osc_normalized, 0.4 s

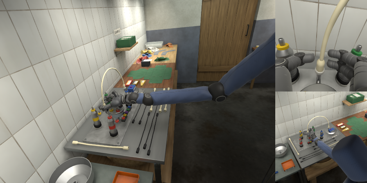R 1070 -679 138, 88 -41 -24, -41 -91 4, 31, tips 0 -27 158, 15 26 160, -15 26 160. Base. Camera 882 290 701, -7 -88 -47, -98 15 -12

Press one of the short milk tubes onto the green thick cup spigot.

[-0.027, 0.011, 0.016, 0.000, 0.000, 0.000, 0.60, 0.000, 0.000, 0.000, 0.000, 0.000, 0.000, 0.000, -0.008, 0.001, 0.000, 0.000, 0.000]
